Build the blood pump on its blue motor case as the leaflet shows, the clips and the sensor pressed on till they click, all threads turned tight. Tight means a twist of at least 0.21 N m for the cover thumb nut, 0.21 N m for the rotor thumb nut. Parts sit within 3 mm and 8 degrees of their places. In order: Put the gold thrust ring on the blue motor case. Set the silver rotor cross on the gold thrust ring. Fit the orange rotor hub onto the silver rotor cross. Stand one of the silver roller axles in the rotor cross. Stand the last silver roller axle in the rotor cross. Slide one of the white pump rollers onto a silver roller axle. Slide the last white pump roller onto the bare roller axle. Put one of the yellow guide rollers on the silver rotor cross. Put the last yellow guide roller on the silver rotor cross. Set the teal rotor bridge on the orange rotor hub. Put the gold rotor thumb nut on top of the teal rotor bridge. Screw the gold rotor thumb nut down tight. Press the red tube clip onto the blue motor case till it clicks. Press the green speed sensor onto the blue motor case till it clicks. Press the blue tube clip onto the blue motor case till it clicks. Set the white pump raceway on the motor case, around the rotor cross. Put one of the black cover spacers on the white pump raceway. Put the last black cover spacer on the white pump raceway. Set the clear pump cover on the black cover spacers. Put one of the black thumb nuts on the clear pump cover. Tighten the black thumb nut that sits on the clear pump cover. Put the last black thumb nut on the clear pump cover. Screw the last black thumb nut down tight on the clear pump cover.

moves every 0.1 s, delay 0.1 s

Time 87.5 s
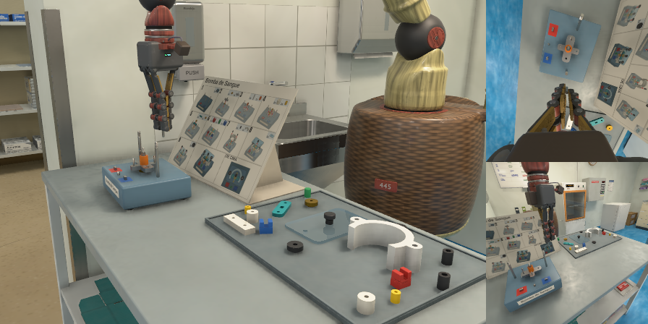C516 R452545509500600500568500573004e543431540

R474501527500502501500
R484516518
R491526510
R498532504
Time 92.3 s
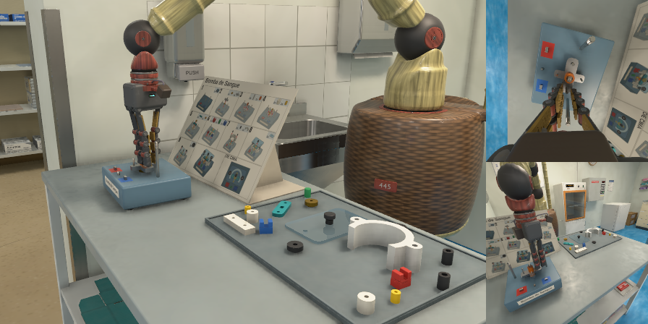C516 R441569519500600500570500571016e530447544

R501470500
R503461500
R504456498500498500500
R509462496500495500521
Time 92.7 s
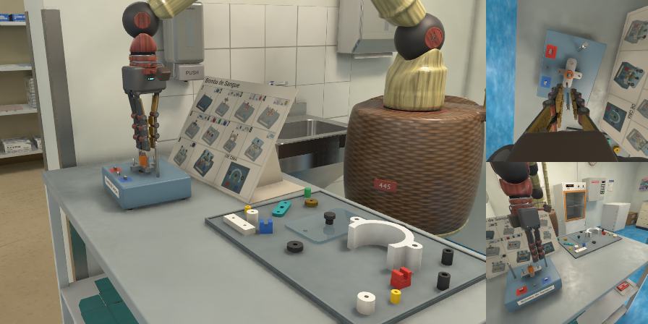C516 R441560519499600500570501571016e532441544

R517473489500490500500
R525485483501485500500
R531496479501482499500
R533503479500481499500
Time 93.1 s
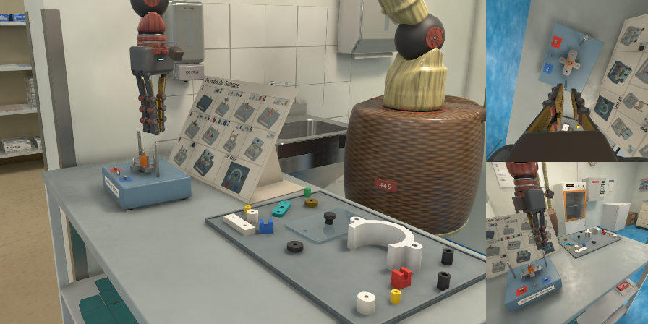C516 R449548514499600500557500582017e539433543

R533509480500481500500
R532511480500480500500
R532513480500480500500
R532514479500480499500
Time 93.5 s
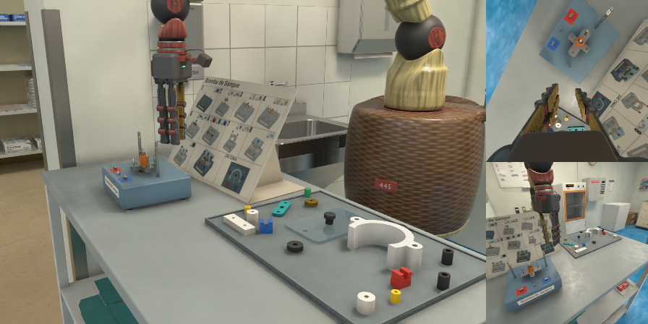C516 R462553505499600501533500595037e545429539

R531514480500481499500
R531514480499481500500
R531514480499481500500
R532513480500480500500
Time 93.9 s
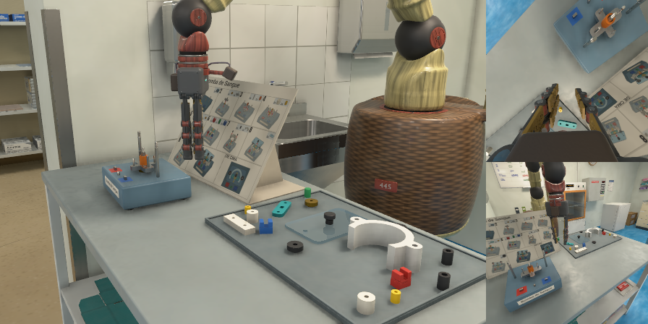C516 R474560497499600500506500600037e550428535

R532514480500480500500
R531515480500481500500
R531514480500481500500
R531514480500481499500
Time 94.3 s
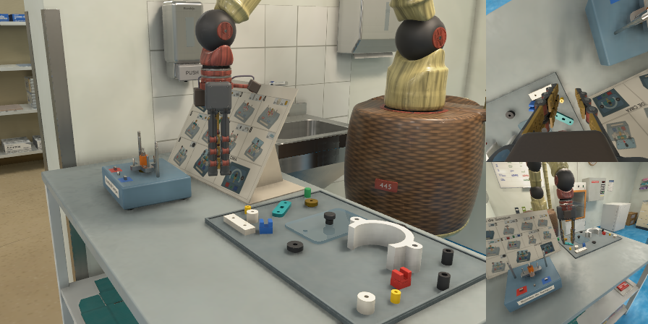C516 R486566488499600501478499598037e554428530

R531515480499480499500
R530516481499481500500
R527515483499484500500
R523513486500489500500
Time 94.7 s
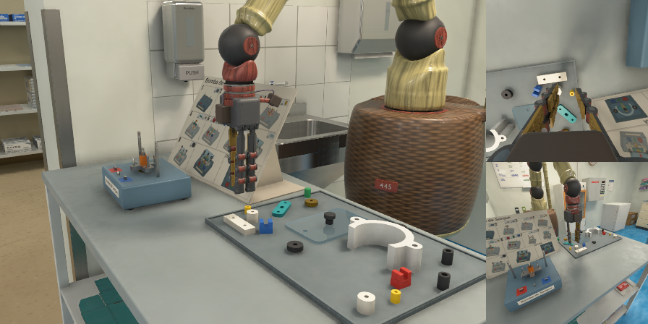C516 R498573480499600500452500588037e558429525

R517512491500494500500
R510509495500497500500
R504505498
R501503500
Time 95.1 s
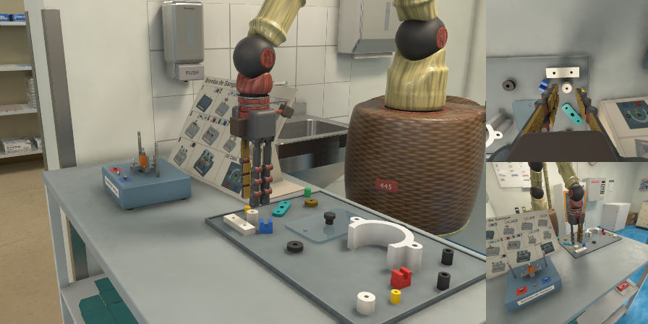C516 R504578476499600501445499584037e560431521

hold
hold
hold
hold
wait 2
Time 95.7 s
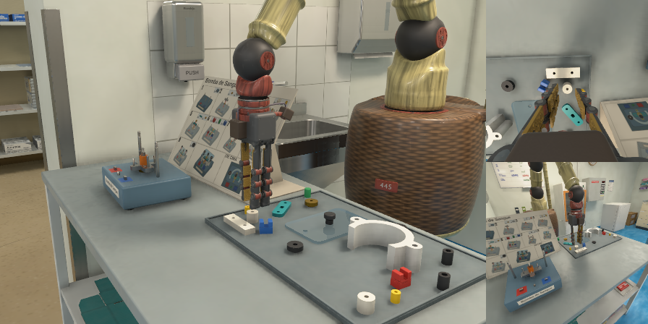C516 R504579476499600500445499584037e559431520

R500499501
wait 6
R501505501
R501512501499500500500
R501516501
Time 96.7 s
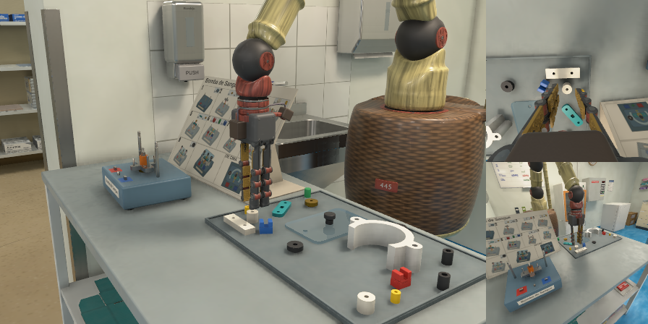C516 R504580476499600500445499584037e559432520

R500514500
R501510501
R501506501500500500500
hold
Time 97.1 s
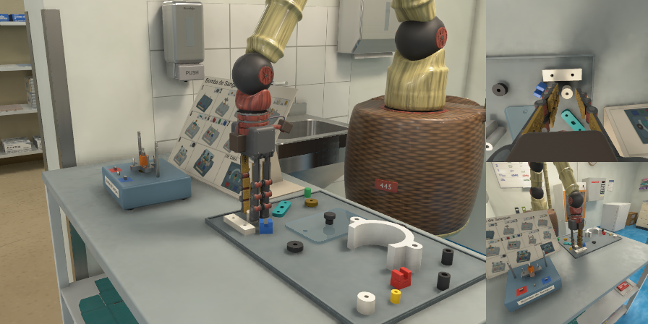C516 R504586476500600500445500584037e556436518

hold
hold
R501498500500500500475
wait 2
R501499501
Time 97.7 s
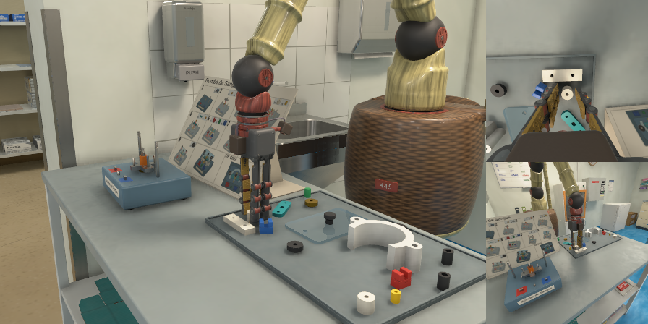C516 R504587476500600500445500584037e556436518

hold
hold
hold
hold
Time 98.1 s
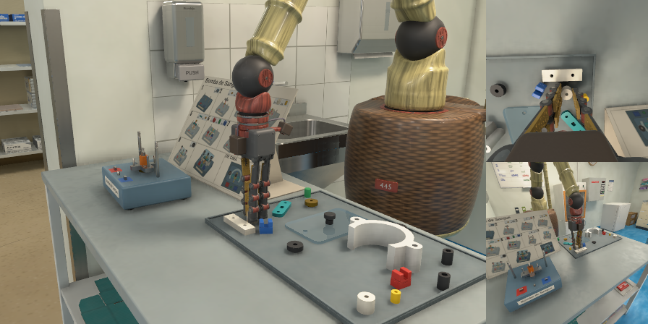C516 R504587476500600500445500584023e556436518

hold
hold
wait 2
R500491501
R497484503500501500500
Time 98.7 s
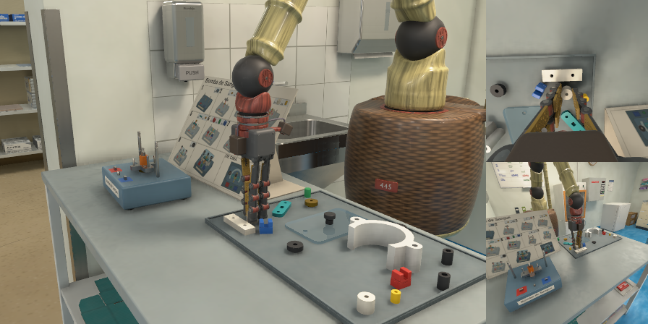C516 R504587476500600500445500584022e556436518

R488474509500506500500
R479469516500511500500
R470467522500516500500
R465469526500519500500
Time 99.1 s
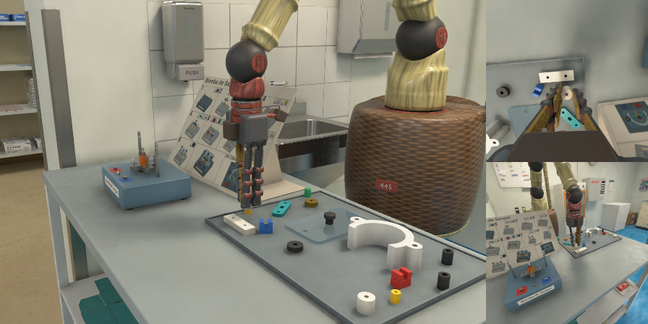C516 R499578479500600500452500588022e557432522

R463470527500520500500
R463472527501520500500
R462472527501521500500
R462473527501521500500
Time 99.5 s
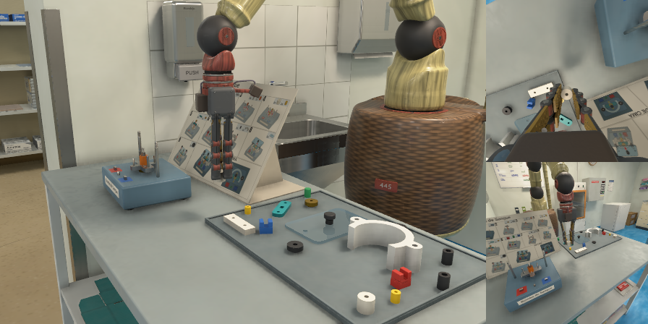C516 R484567490500600499477501597022e553428531

R462473527500521501500
R463474527500520501500
R463473527500520501500
R462473527501520500500
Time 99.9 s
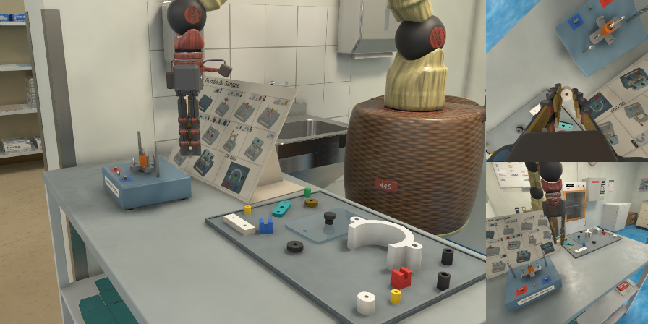C516 R468556501500600499507501600022e548428537

R462474528501521500500
R462475528500520500500
R463480528500520501500
R464487527500518501500
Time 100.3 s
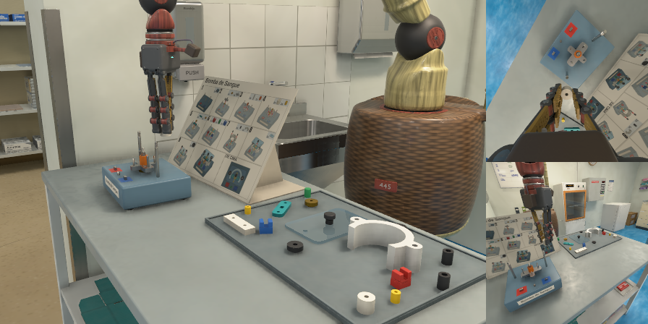C516 R452546512500600499535500594022e541431543

R470499522501514501500
R478511516501510501500
R488523509501506501500
R496528504
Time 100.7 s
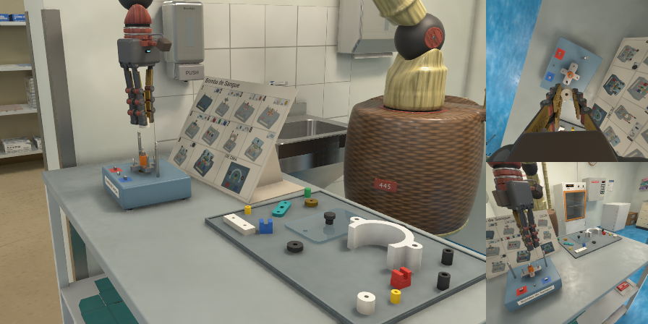C516 R438546522500600500554500584022e534438546

R501524501
R503515500
R502507500
R502503500
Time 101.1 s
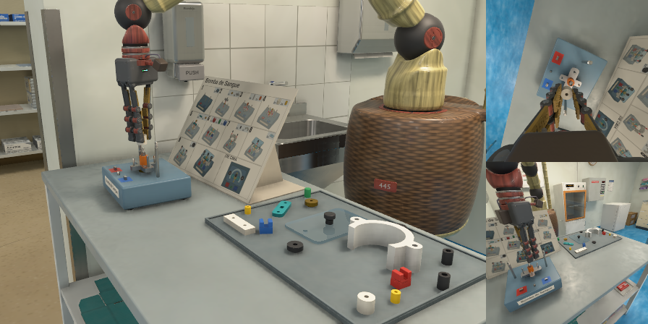C516 R437556523500600500556500583022e531443546

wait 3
R502498500
hold
R503498500
hold
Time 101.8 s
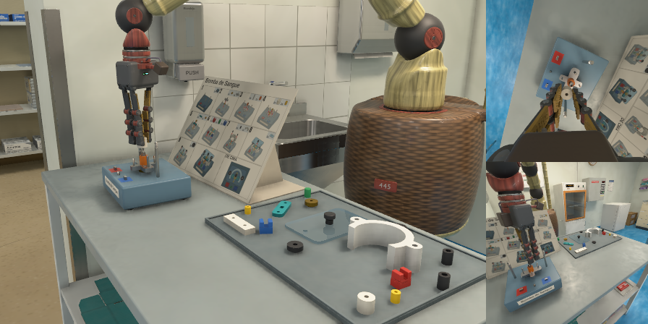C516 R437557522500600500556500583022e530443546

hold
hold
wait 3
R506500497
R509503494
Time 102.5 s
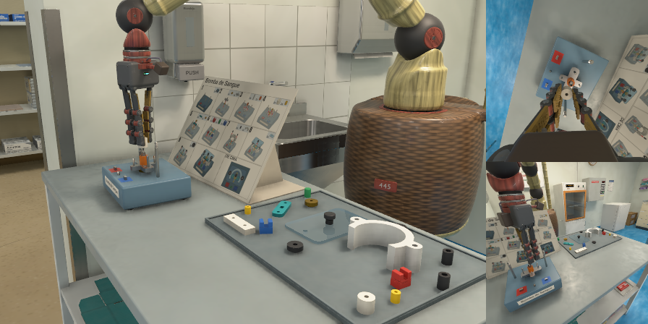C516 R437557522500600500556500583022e530443546

R510508494
R508510496
R505510499
R502507500
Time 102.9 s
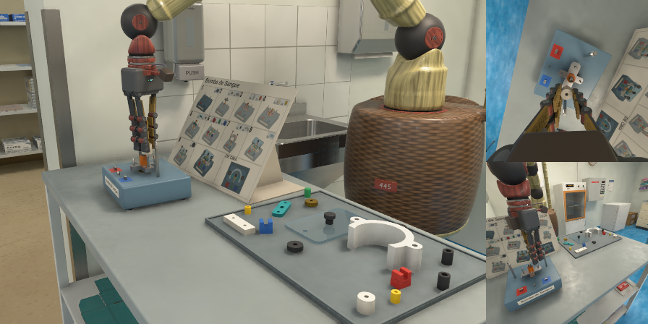C516 R440561520500600500556500583022e531443545

R502504500
R502502500
hold
hold
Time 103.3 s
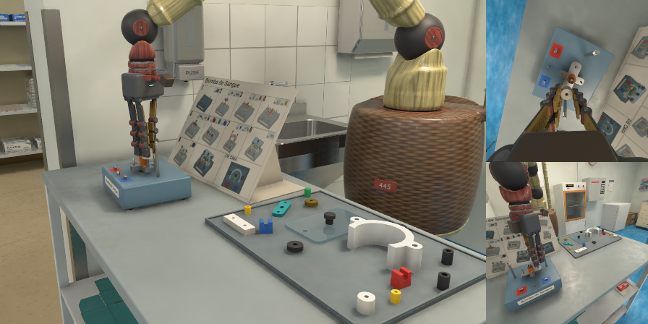C516 R440564520500600500556500583022e531444545

hold
R502503500
R502508500
R502511500
R501510500
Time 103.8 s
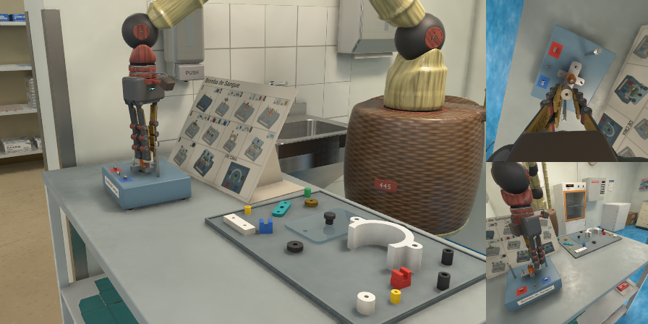C516 R441566520500600500556500583022e530445544

R501507500
R502504501
hold
R502499501
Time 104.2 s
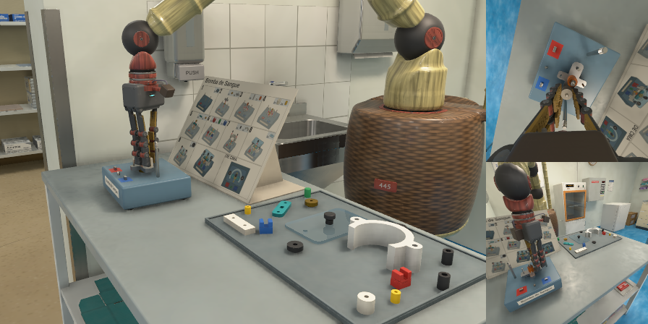C516 R440569520499600500556500583022e529447544

R502499500
hold
R502499500499500500514
hold
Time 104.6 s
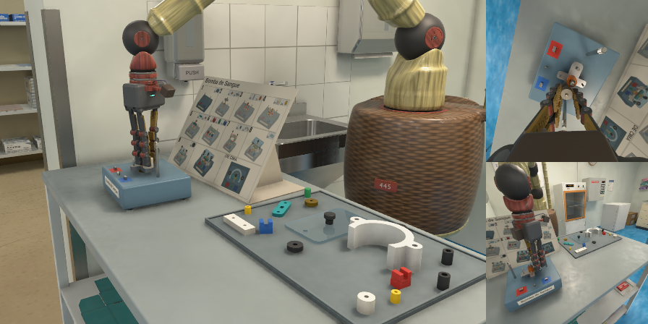C516 R441569520499600500556500583022e529447544

hold
hold
hold
R501498500
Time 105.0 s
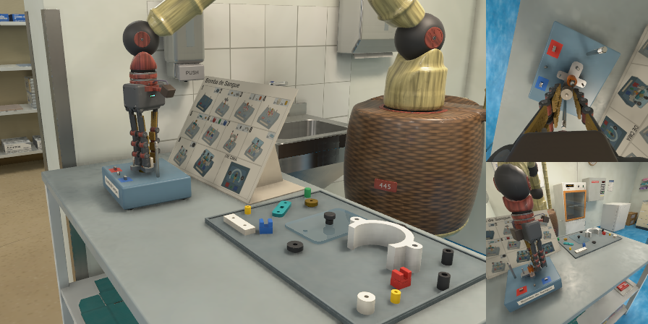C516 R441570520500600499556501583026e529447544

hold
hold
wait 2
R502492500
R502484500
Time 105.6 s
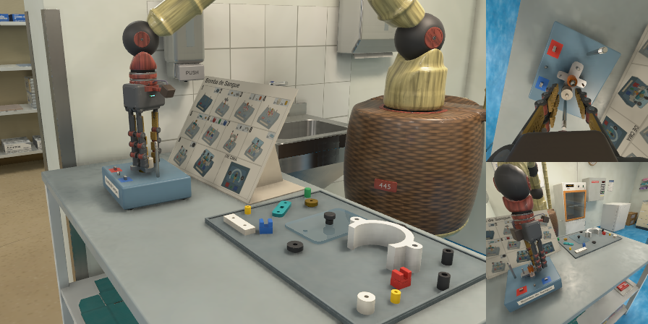C516 R440570520500600499556501583036e529447544

R501470500
R503462499
R507460493
R515466484501498500507
